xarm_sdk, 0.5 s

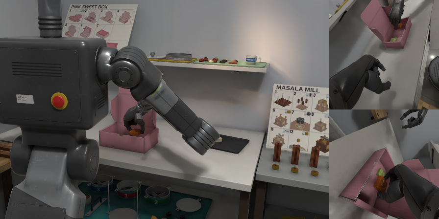R 415 -140 73, 44 -10 -89, 21 98 0, 23, tips 15 20 124, 15 71 125, 6 45 67, -10 42 59, -21 40 54. L 382 216 145, 0 0 -100, -60 80 0, 22, tips 15 -21 124, 15 -73 125, 6 -43 74, -10 -40 66, -21 -39 60. Base. Camera -905 -477 536, 95 15 -26, 16 -99 2
right.set_servo_cartesian([414.9, -139.5, 73.0, -179.9, 26.8, 167.9])
right.set_gripper_position(200)
right.move_thumb(15.3, 20.4, 124.2)
right.move_index(15.3, 71.4, 124.9)
right.move_middle(6.2, 44.6, 66.6)
right.move_ring(-10.3, 41.6, 59.3)
right.move_little(-21.4, 40.5, 53.9)
left.set_servo_cartesian([382.2, 216.0, 145.4, -179.9, 0.3, -143.4])
left.set_gripper_position(195)
left.move_thumb(14.7, -21.2, 124.2)
left.move_index(14.9, -73.1, 125.2)
left.move_middle(6.2, -43.3, 74.0)
left.move_ring(-9.8, -40.3, 66.2)
left.move_little(-21.3, -39.2, 59.6)
base.move(0.0, 0.0, 0.0)

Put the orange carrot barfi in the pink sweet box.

right.set_servo_cartesian([449.6, -144.4, 20.9, -179.8, 31.0, 167.9])
right.set_gripper_position(64)
right.move_thumb(15.0, 26.7, 123.4)
right.move_index(15.8, 65.7, 123.9)
right.move_ring(-10.5, 41.9, 59.2)
right.move_little(-21.2, 40.1, 54.2)
left.set_servo_cartesian([382.4, 215.6, 145.3, -180.0, 0.3, -143.4])
left.set_gripper_position(192)
left.move_thumb(14.8, -21.3, 124.2)
left.move_index(14.7, -72.5, 125.2)
left.move_middle(6.0, -43.7, 73.7)
left.move_ring(-9.9, -40.0, 65.5)
left.move_little(-21.4, -38.6, 59.1)
base.move(0.1, 0.1, 0.0)
